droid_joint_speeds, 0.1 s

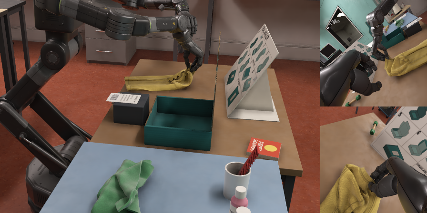R joints 81 23 -92 81 64 -56 49, 563 -25 851, -17 9 -98, 94 31 -13, 0, tips 14 41 123, 21 53 125, 4 53 124, -13 49 122, -28 51 109. L joints 49 52 -47 90 119 -51 -61, 515 170 931, 17 -47 -87, -29 82 -50, 30, tips 15 -24 125, 21 -69 125, 4 -69 125, -12 -69 121, -27 -72 110. Torso joints 285. Base. Camera 685 -1744 1468, -13 89 -43, 99 16 3

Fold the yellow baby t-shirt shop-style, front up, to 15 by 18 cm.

[0.08, 0.20, -0.01, 0.51, -0.31, -0.18, 0.38, 1.00, 0.000, 0.000, 0.000, 0.000, 0.000, 0.000, 0.000, 0.000, 0.000, 0.000, 0.000, 0.000, 0.000, 0.000, 0.000, 0.00, 0.00, 0.00, 0.00, 0.00, 0.00, 0.00, 0.69, 0.000, 0.000, 0.000, 0.000, 0.000, 0.000, 0.000, 0.000, 0.000, 0.000, 0.000, 0.000, 0.000, 0.000, 0.000, 0.000, 0.000, 0.000, 0.00]
